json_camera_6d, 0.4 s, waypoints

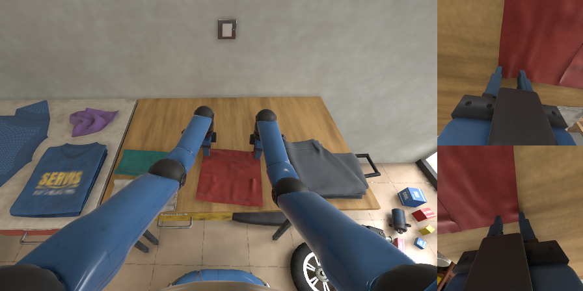R 182 36 931, 0 62 78, 8 -78 62, 37. L -55 21 938, 1 62 78, -8 78 -62, 36. Base. Head 0 52. Camera 1576, 0 -62 -78
{"right": {"position": [0.182, 0.036, 0.931], "rotation": [-0.996, -0.066, 0.053, 0.084, -0.779, 0.621], "gripper": 0.037}, "left": {"position": [-0.055, 0.021, 0.938], "rotation": [0.997, 0.059, -0.058, -0.082, 0.782, -0.618], "gripper": 0.036}, "base": [0.000, 0.000, 0.000], "head": [-0.001, 0.902]}

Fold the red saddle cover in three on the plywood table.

{"right": {"position": [0.182, 0.042, 0.939], "rotation": [-0.996, -0.066, 0.053, 0.084, -0.780, 0.620], "gripper": 0.037}, "left": {"position": [-0.055, 0.029, 0.949], "rotation": [0.997, 0.058, -0.055, -0.079, 0.781, -0.619], "gripper": 0.036}, "base": [0.000, 0.000, 0.000], "head": [-0.003, 0.903]}
